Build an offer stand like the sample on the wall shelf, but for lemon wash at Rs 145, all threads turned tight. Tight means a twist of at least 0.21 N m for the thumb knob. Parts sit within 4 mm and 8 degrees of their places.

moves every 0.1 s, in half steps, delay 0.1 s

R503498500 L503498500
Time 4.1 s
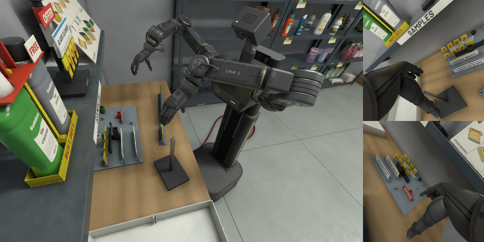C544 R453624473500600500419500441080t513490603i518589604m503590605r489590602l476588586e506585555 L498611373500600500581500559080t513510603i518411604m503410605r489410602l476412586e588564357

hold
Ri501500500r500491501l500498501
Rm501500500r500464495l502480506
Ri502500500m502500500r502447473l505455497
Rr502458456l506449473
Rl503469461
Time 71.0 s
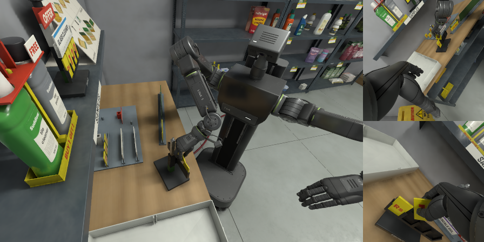C544 R510653355483598495413483454000t513531604i520543605m505544605r491536547l482535542e507572424 L603615301500600499600500497080t513510603i518411604m503410605r489410602l476412586e677598344

hold
hold
R517490515495498496500
R536484528490496493500e503482520
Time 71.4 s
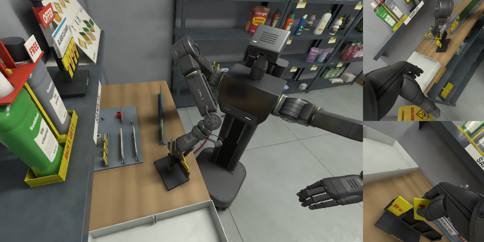C544 R510652355483598494413482454000t513531604i520543605m505544605r491536547l482535542e507571424 L603615301500600499600500497080t513510603i518411604m503410605r489410602l476412586e677598344

R549492535480492487500
R549508535472490483500
R540526530466488478500
R533536523465486477500
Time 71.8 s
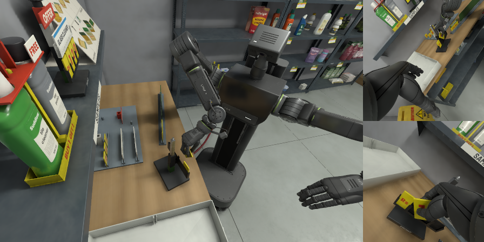C544 R519652360492598479414483452000t513531604i520543605m505544605r491536547l482535542e504570429 L603615302500600499600500497080t513510603i518411604m503410605r489410602l476412586e677598344

R522544516465486477500e441550512
R516548511465486477500e426574509
R512554506465486477500e416598509
R510554503463486475500e415614514
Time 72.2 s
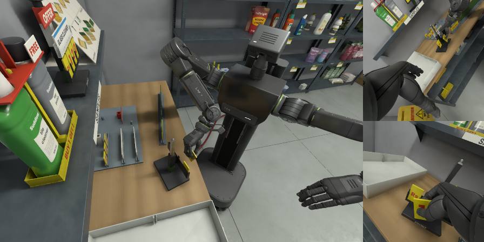C544 R522660361507591460416484449000t513531604i520543605m505544605r491536547l482535542e493580430 L603615301500600499600500497080t513510603i518411604m503410605r489410602l476412586e677598344

R507556502463486475500e420624521
R507556502465486477500e428630527
R505556504471490482500e441628528
R505554504477492487500e459612522
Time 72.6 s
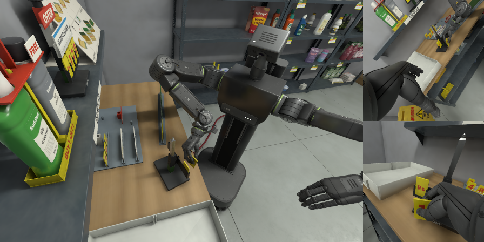C544 R524670360522580444418485445000t513531604i520543605m505544605r491536547l482535542e481601434 L603615302500600499600500497080t513510603i518411604m503410605r489410602l476412586e677598345

R502542503486496491500e473584518
R500524503e485554514
R500510503
hold
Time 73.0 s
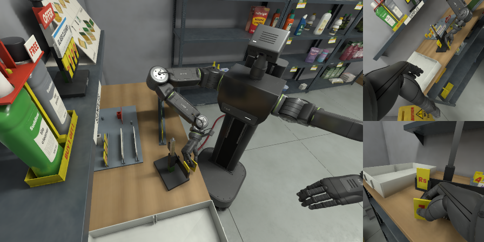C544 R525675360526575440418485445000t513531604i520543605m505544605r491536547l482535542e477612437 L603615301500600499600500497080t513510603i518411604m503410605r489410602l476412586e677598344

R501500502498500501500
hold
hold
hold
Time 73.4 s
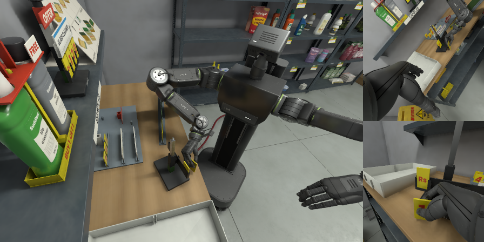C544 R525675360526575439418484445000t513531604i520543605m505544605r491536547l482535542e477613436 L603615301500600499600500497080t513510603i518411604m503410605r489410602l476412586e677598344

R497508502502500496500
R496514501504500492500e493520513
R496518501504500492500e493526513
R498516501t501511496i498494498m500493496e491526512
R498510501e496518505
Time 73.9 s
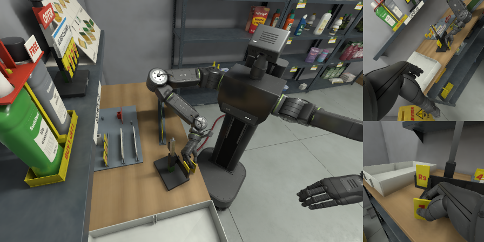C544 R524678360529575441418488445000t513531604i520543605m505544605r491536547l482535542e476616438 L603615301500600499600500497080t513510603i518411604m503410605r489410602l476412586e677598344

Re498510501
R500502503
hold
hold
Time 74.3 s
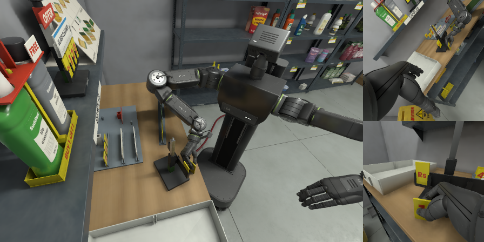C544 R524679360529575441418488445000t513531604i520543606m506543605r491536547l482535542e476618439 L603615301500600499600500497080t513510603i518411604m503410605r489410602l476412586e677598345

hold
Rt500506498i499497499m499497498
Rt499500500i500499500m500499500
Rt500499500i500501500m500501500
Rt500498500i500502500m500502500
Rt500498500i500503500m500502500
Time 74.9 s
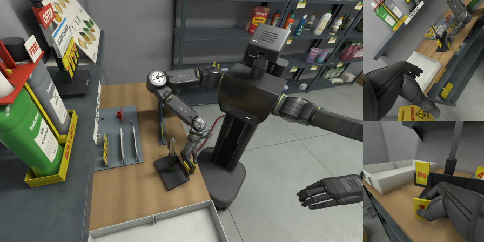C544 R524679360529575441418488445002t513529604i520543606m506544605r491536547l482535542e476618439 L603615302500600499600500497080t513510603i518411604m503410605r489410602l476412586e677598345

Rt500498500i500504500m500503500
Rt500496500i501509499m500506500r500499503l500499503
Rt500496500i501511500m500506500
Rt500498500i501509500r500498506l501499505
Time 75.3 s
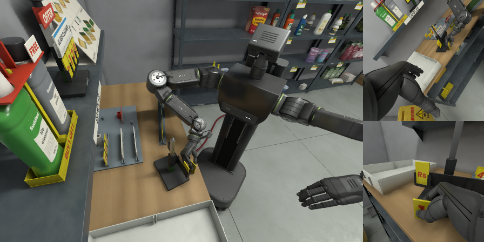C544 R524679360529575441418488445010t513526604i519547606m506549605r491535548l482534544e476618439 L603615301500600499600500497080t513510603i518411604m503410605r489410602l476412586e677598345

Rt500501500i500503500l501499503
Rt500503500m499500500r500500503
Rr500500502l500500501
Rr500500502l500500501
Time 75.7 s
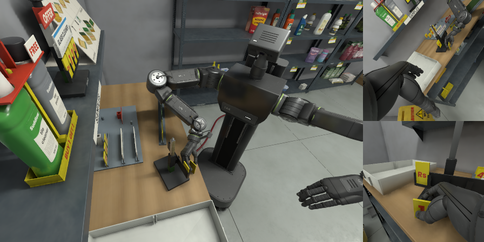C544 R524679360529575441418488445013t512526604i520552606m505552605r492534553l482533548e476618439 L603615302500600499600500497080t513510603i518411604m503410605r489410602l476412586e677598345

Rl500500501
R501496502508500504500l500500501e500496497
R502488499518498511500r500500501l500500501
R503484498531498517500
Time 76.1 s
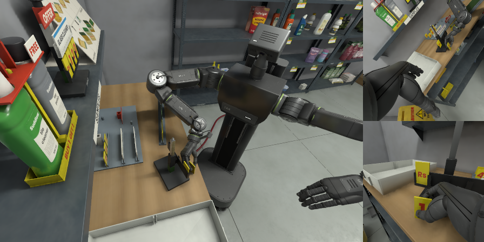C544 R524679360528577443418489444012t513527604i520552606m505552605r492534555l482533549e476617438 L603615302500600499600500497080t513510603i518411604m503410605r489410602l476412586e677598344

R503482498537498522500
R506484498538498524500
R505486496539498525500
R505488496539498525500e544436446
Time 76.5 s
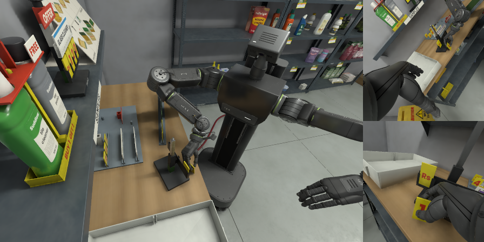C544 R525676359518590460420490441012t512527604i520552606m505552605r492534556l482533550e481608431 L603615301500600499600500497080t513510603i518411604m503410605r489410602l476412586e677598344

R505490496539498525500e555426443
R506490498539498525500e565420443
R505490496539498525500e572422445
R505492496539498525500e578426448
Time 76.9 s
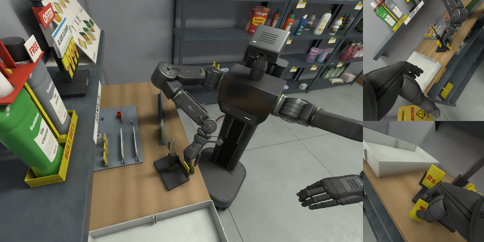C544 R525675359505598482422493438012t512527604i520552606m505552605r492534556l482533550e491595421 L603615301500600499600500497080t513510603i518411604m503410605r489410602l476412586e677598344

R505494496538498524500e576442452
R505494496538498524500
R505494496538498524500
R505496496538498524500e560488457
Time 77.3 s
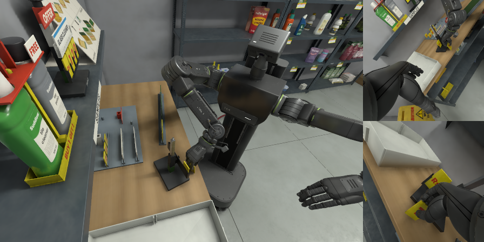C544 R525674359491599505423496436012t512527604i520552606m505552605r492534556l482533550e503587413 L603615301500600499600500497080t513510603i518411604m503410605r489410602l476412586e677598344

R505496496537498522500e568484458
R503498498530498520500e563484464
R503498500520498513500
R501498502
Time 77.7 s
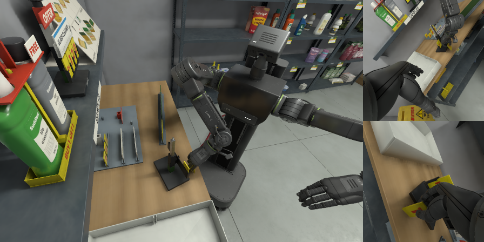C544 R526674358479594525424500435012t512527604i520552606m505552605r492534556l482533550e513585407 L603615301500600499600500497080t513510603i518411604m503410605r489410602l476412586e677598344

hold
R498498504501500502500
hold
hold
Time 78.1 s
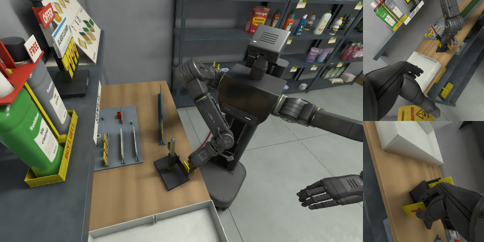C544 R526674359477593527425501434012t512527604i520552606m505552605r492534556l482533550e514585407 L602615302500600499600500497080t513510603i518411604m503410605r489410602l476412586e677598344

hold
R502500503t500504500i500494500m500495500
R505500506499498498500
Rt500504500i500494500m500495500
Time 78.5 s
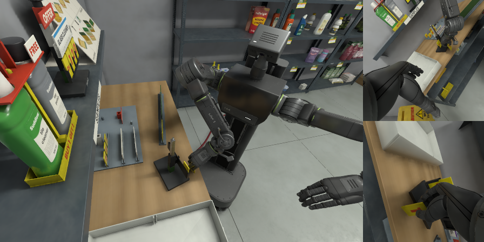C544 R526674359476593527425500434008t513529604i520549606m505549605r492534556l482533550e514585407 L603615301500600499600500497080t513510603i518411604m503410605r489410602l476412586e677598344

R505498506t500504500i500494499m500495500
R501498504498498501500t500504500m500495500
Rt500502499i500498499m500499499
Rt501507497i499497499m500498498r500500499l501500499
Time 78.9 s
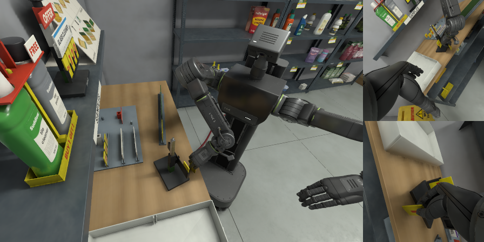C544 R527674359476593527426500433001t512531605i520544606m505545606r492534556l482533550e514585407 L603615301500600499600500497080t513510603i518411604m503410605r489410602l476412586e677598344

R500494503500500500500t501512495i498495498m500497497r500500497l501500498
R500470503m500495497e520470510
R496440501503504500500i499494497l501500498e526450521
R482414499509514506500r500500498l500500498e534442525
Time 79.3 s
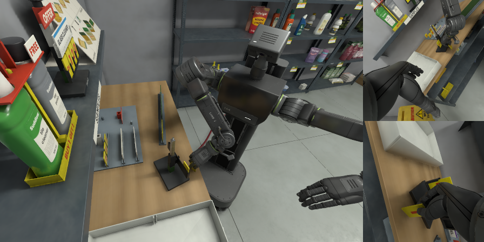C544 R526671359476593527426500433000t512533604i520544605m506545605r492534553l482533548e516581409 L602615301500600500600500497080t513510603i518411604m503410605r489410602l476412586e677598344

R468402497513526510500t502510497i499494498r500500498e533452520
R456402496518534514500r500500498l500500498e550456512
R451408492521534514500e569458505
R451428485516528511500r500500498l500501498e563472497
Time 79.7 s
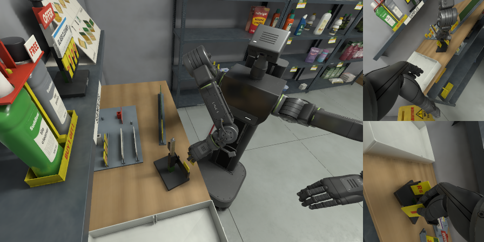C544 R521656359476589537417500445000t513532604i520544605m506545605r492534551l482533545e523572412 L603615302500600499600500497080t513510603i518411604m503410605r489410602l476412586e677598344

R454452482510518507500e541490491
R463476485e518502491
R474490492r500501498l500501499
hold
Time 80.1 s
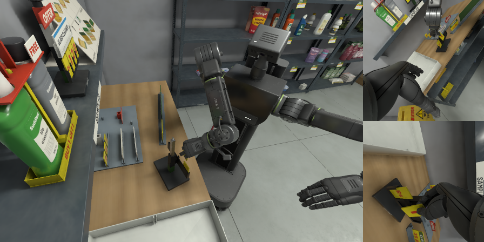C544 R514648356477586546411501454000t513532604i520544605m506545605r492534549l482534544e528570411 L603615301500600499600500497080t513510603i518411604m503410605r489410602l476412586e677598344

R497500502500500503500
hold
hold
Rt502511496r500501499
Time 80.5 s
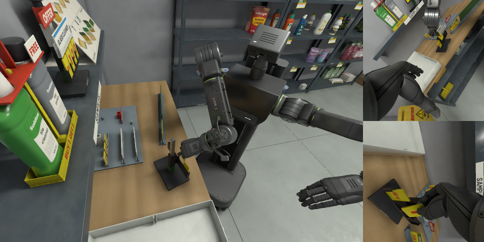C544 R513648355476586546411500454000t513532604i520544605m506545605r492535548l482535543e529571411 L603615301500600499600500497080t513510603i518411604m503410605r489410602l476412586e677598344

hold
R500498503495500504500
R501498504488502511500e506500498
R501500502485504514500
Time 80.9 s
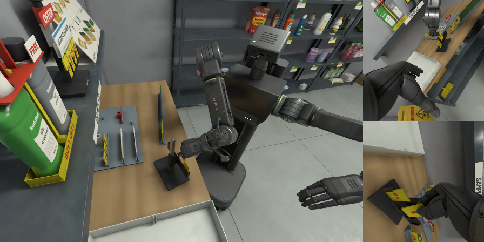C544 R513648355474586544411496454000t513532604i520544606m506545605r492535547l482535543e529570411 L603615301500600499600500497080t513510603i518411604m503410605r489410602l476412586e677598344

R498500501488502511500
R493500498
R486500495
R486500495
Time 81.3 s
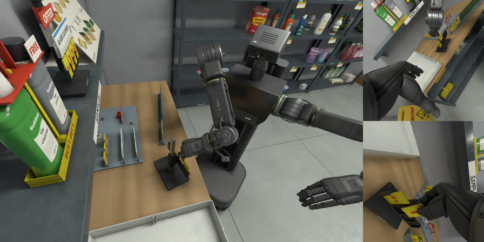C544 R512648354470587540411490455000t513532604i520544606m506545605r492535547l482535543e530570410 L603615301500600499600500497080t513510603i518411604m503410605r489410602l476412586e677598344

R490500497
R498498497
R502498496
R504498495500496500500
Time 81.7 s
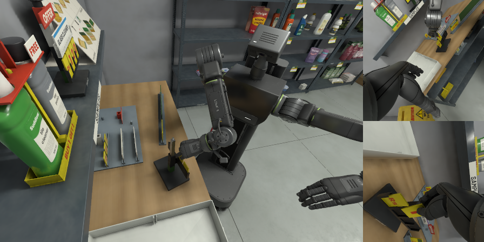C544 R511648353470587540411490455000t513532604i520544606m506545605r492535547l482535543e529571410 L603615301500600499600500497080t513510603i518411604m503410605r489410602l476412586e677598344

R505500496499490498500e490502500
R501502502496486498500
R498504507489488496500e468496514
R495508514484494492500e456500521
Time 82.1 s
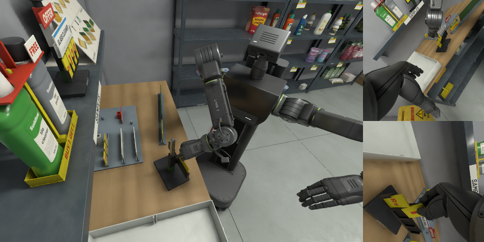C544 R511648353469588536414490450000t513532604i521544606m506545605r492535547l482535543e527571411 L603615301500600499600500497080t513510603i518411604m503410605r489410602l476412586e677598345

R493512518480500487500e455498524
R495512516482504486500e472496519
R496508511
R499502506495502496500
